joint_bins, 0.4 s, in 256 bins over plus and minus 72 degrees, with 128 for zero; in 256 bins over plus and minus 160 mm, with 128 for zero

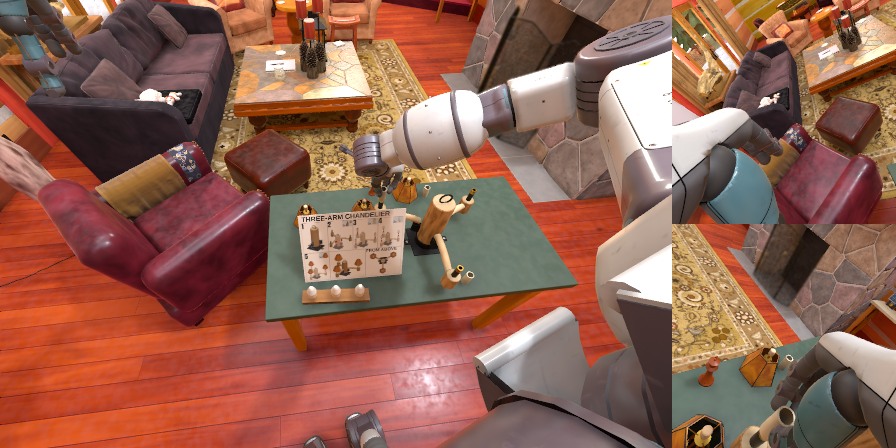R joints 101 56 -123 104 -131 82 -42, 630 -435 855, 1 -1 -100, 27 -96 2, 15, tips 21 40 153, 34 76 154, 9 75 154. L joints 83 34 -36 111 50 -114 46, 687 166 1336, 0 0 -100, -100 0 0, 119, tips 22 14 152, 30 -130 154, 6 -130 154. Torso joints 542. Base. Camera 130 -30 1511, 54 -25 -81, -42 -91 0

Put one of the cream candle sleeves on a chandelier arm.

127 127 128 127 127 127 129 1 128 128 128 128 128 128 128 128 128 128 128 128 128 128 128 128 255 128 128 128 128 128 128 128 128 128 128 128 128 128
